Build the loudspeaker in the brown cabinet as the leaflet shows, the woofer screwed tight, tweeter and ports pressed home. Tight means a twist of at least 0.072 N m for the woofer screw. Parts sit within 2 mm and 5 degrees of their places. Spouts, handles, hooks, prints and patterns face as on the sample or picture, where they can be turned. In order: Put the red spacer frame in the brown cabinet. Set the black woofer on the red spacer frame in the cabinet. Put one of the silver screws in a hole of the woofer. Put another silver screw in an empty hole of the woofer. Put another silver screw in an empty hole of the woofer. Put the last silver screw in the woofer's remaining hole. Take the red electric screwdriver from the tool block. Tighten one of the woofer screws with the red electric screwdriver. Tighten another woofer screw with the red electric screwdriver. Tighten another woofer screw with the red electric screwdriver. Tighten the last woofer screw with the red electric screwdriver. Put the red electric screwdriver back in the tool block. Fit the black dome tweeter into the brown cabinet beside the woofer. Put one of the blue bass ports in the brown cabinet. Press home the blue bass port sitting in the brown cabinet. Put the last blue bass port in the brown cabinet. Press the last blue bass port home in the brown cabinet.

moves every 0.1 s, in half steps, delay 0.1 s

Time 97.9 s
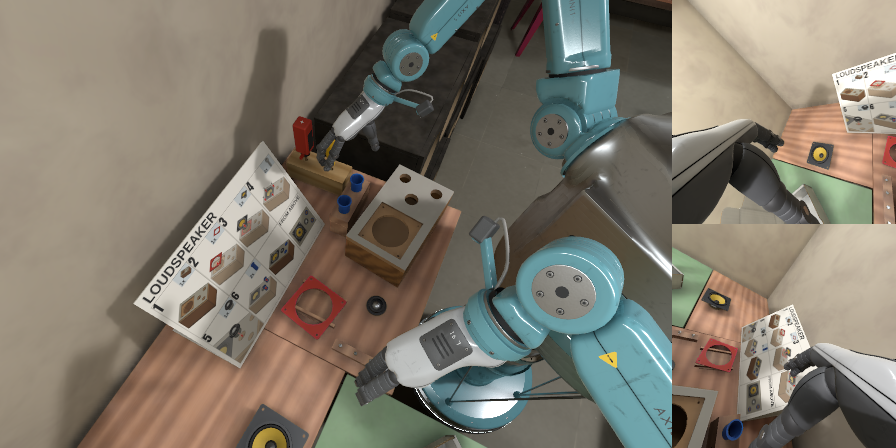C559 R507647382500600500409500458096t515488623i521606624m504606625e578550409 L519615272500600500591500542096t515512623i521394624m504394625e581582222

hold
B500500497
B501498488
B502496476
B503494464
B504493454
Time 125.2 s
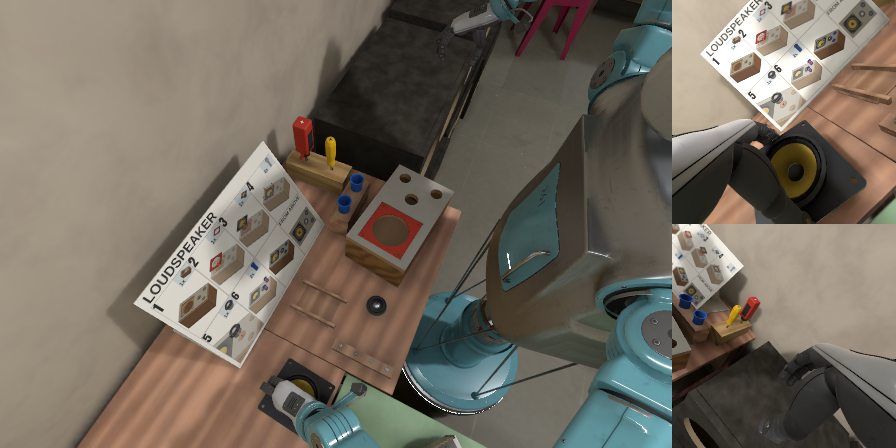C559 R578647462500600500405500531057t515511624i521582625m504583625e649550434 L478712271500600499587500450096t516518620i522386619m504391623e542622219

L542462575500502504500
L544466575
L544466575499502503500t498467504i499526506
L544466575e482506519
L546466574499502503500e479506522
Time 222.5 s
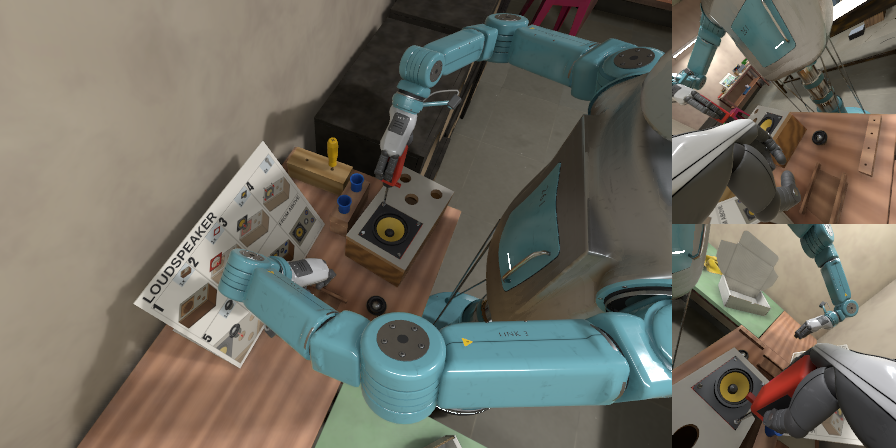C559 R531663385499600496447496415036t514519624i520570625m504570625e597627453 L486681319500600500416500446005t517467607i518439608m506456574e516608270

R501508502499502498500
R501508502499504498500
hold
R500508500502502499500
R500508500502502499500
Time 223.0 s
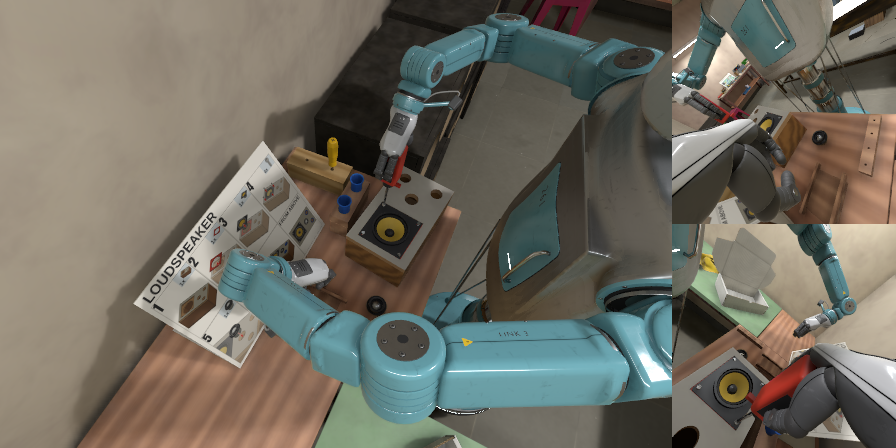C559 R531663385499600495445496416036t514519624i520570625m504570625e597627453 L486681319500600500416500446005t517467607i518439608m506456574e516608270

R501506502500504500500
hold
R501508502
R500508500501502497500
R500508500501504497500
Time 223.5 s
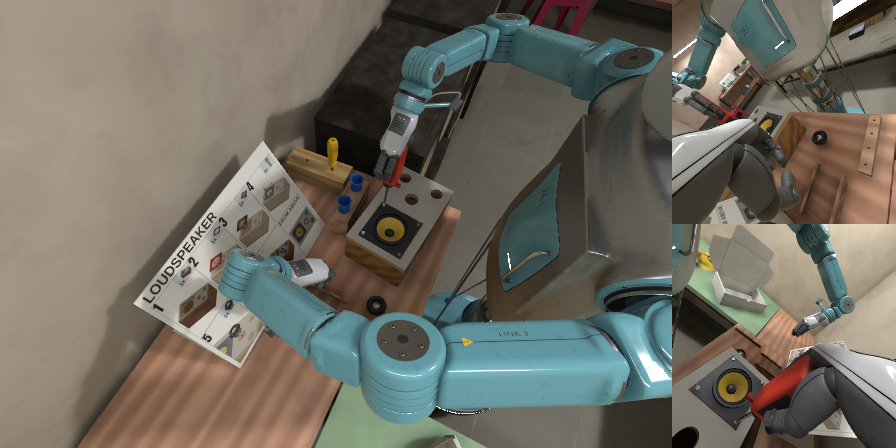C559 R531663385499600496444496417036t514519624i520570625m504570625e598627453 L486681319500600500416500446005t517467607i518439608m506456574e516608270

hold
R501508502500502500500
R501506502500502500500
hold
R500508500502504499500
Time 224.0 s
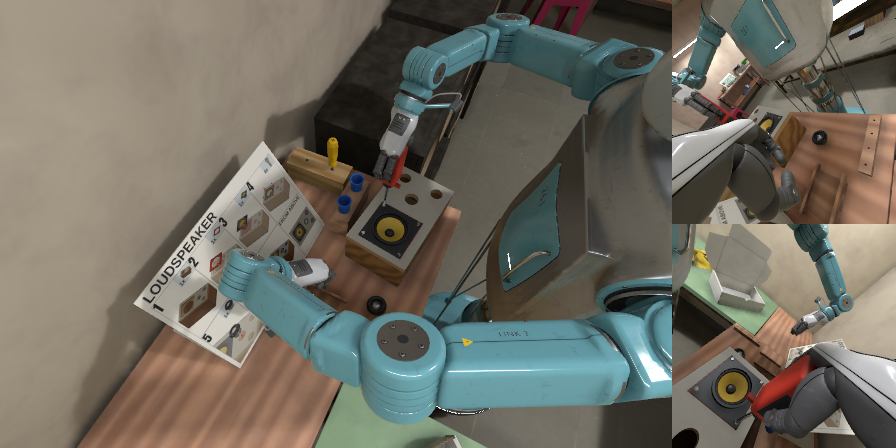C559 R531663385499600496442496419036t514519624i520570625m504570625e598627453 L486681319500600500416500446005t517467607i518439608m506456574e516608270

hold
hold
R501508502499502498500
R501508502499504498500t505537488
hold
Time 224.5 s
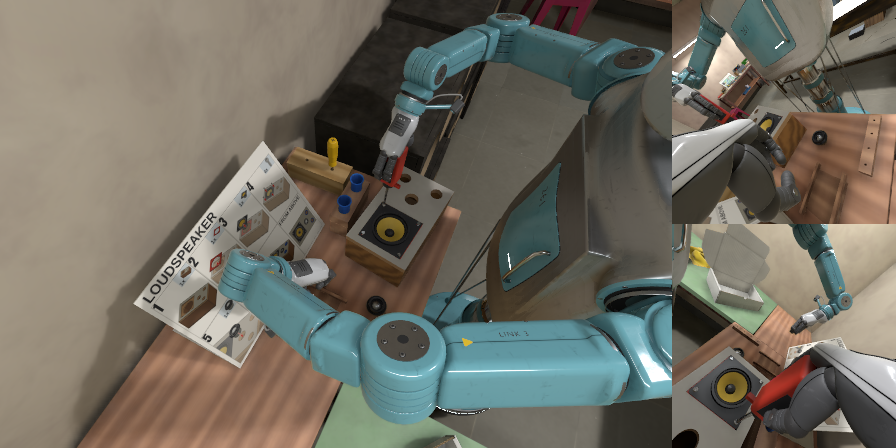C559 R531663385499600496440496420036t514519624i520570625m504570625e598627453 L486681319500600500416500446005t517467607i518439608m506456574e516608270

R501508502502502499500
R501506502502502499500
hold
R500508500499504498500
hold
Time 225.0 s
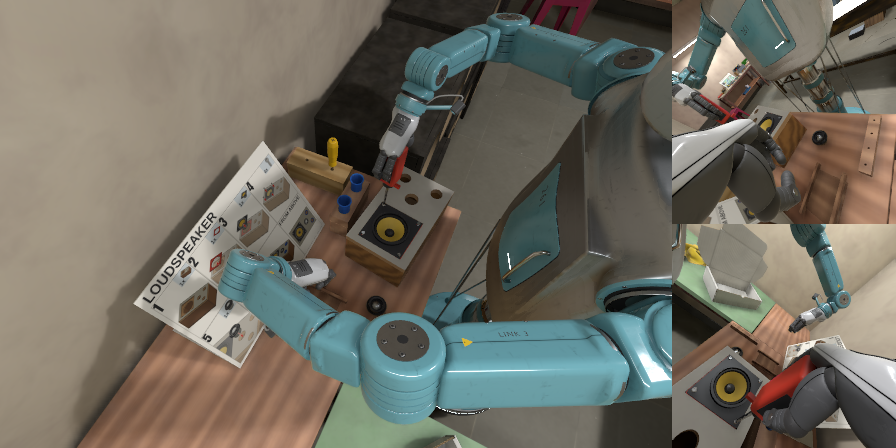C559 R531663385499600496439496421036t515519624i520570625m504570625e598627453 L486681319500600500416500446005t517467607i518439608m506456574e516608270

hold
R503508501500502500500
hold
R501506502502504499500
R500508500501504497500
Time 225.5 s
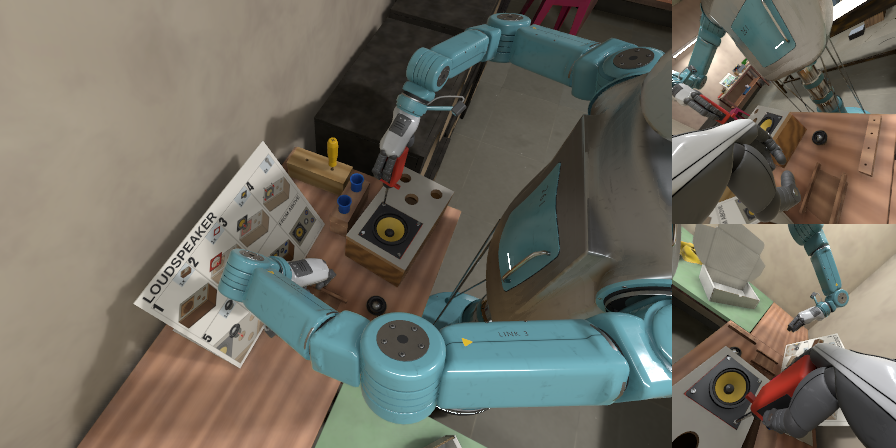C559 R531663385498600496437496423036t515519624i520570625m504570625e599628453 L486681319500600500416500446005t517467607i518439608m506456574e516608270

hold
R501508502499502498500
hold
R501506502499504498500
hold
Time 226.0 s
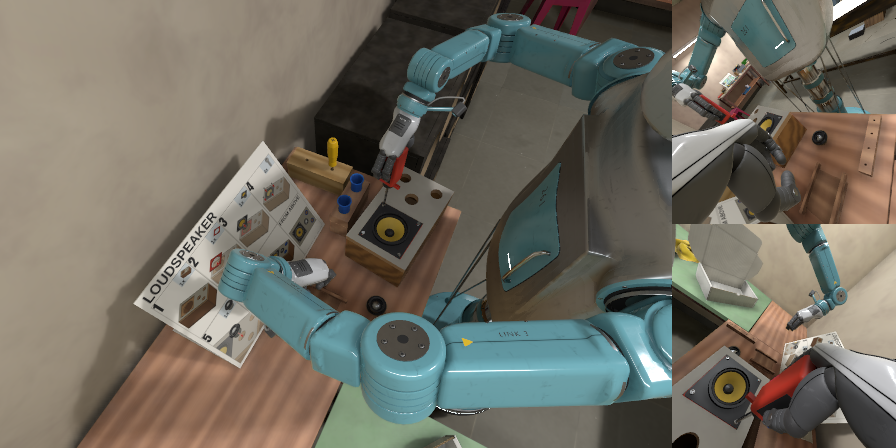C559 R531663385499600496435496424036t515519624i520570625m504570625e599628453 L486681319500600500416500446005t517467607i518439608m506456574e516608270

R500508500
R502508499502502499500
R503508501502504499500
hold
R501508502499502498500
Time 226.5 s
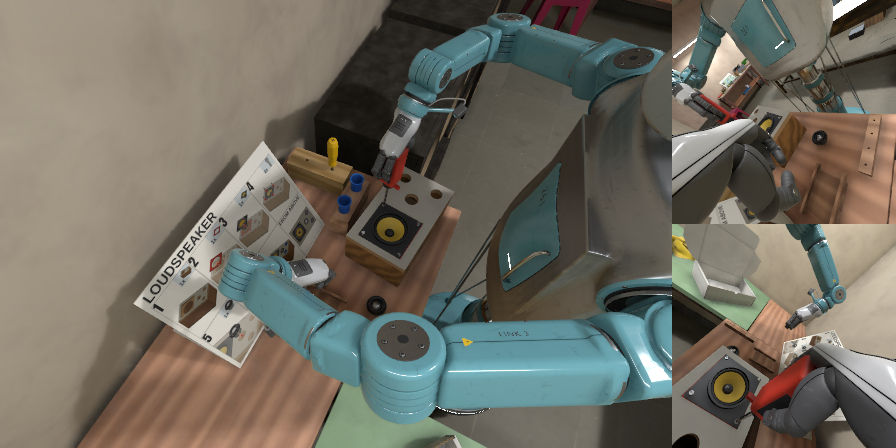C559 R531663385498600497433496426036t515519624i520570625m504570625e599628453 L486681319500600500416500446005t517467607i518439608m506456574e516608270

R501506502499502498500
hold
hold
hold
R500506500500502500500
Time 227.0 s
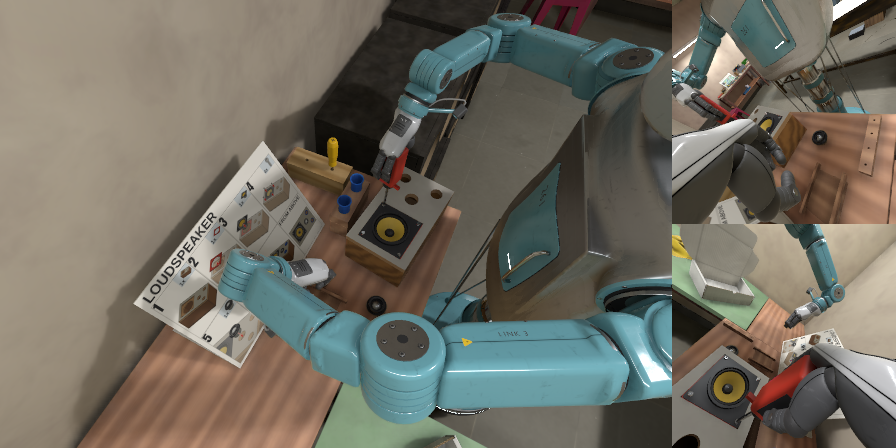C559 R531664385498600496432496426036t515519624i520570625m504570625e599628453 L486681319500600500416500446005t517467607i518439608m506456574e516608270

R500506500500504500500
R501508502
R501508502501504497500
hold
R498498501500500500500
